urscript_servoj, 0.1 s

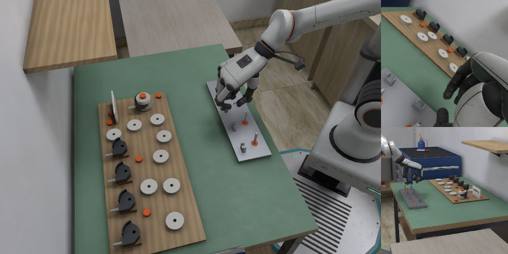R joints 86 -13 136 41 50 -104, 228 -387 90, 9 -5 -99, 85 -52 10, 8, tips 24 45 155, 25 88 156, 9 62 105, -14 57 94, -30 55 85. Torso joints 384. Base. Camera 889 -112 827, -53 -36 -77, -55 84 -1
servoj([1.5023, -0.2318, 2.3800, 0.7172, 0.8723, -1.8205])
rq_move(240)
set_thumb([0.024, 0.045, 0.155])
set_index([0.025, 0.088, 0.156])
set_middle([0.009, 0.062, 0.105])
set_ring([-0.014, 0.057, 0.094])
set_little([-0.030, 0.055, 0.085])
set_torso([0.384])
set_base([0.000, 0.000, 0.0000])

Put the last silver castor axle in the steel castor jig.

servoj([1.4248, -0.1980, 2.3567, 0.8191, 0.6711, -1.6486])
set_ring([-0.014, 0.057, 0.093])
